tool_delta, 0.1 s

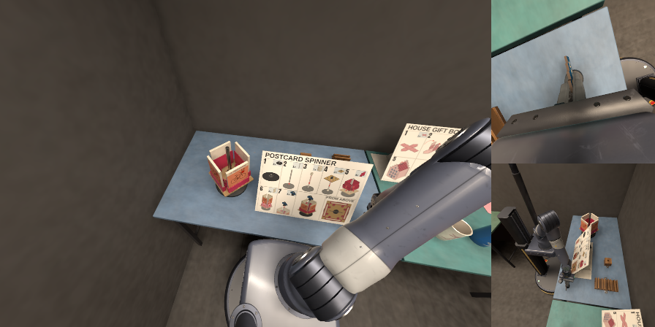R 539 733 214, 32 94 -7, -22 0 -97, 4. Base. Head 10 53. Camera 772, 0 80 60, 100 0 0

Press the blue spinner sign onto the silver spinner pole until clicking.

R499502478500500499496 B500500500
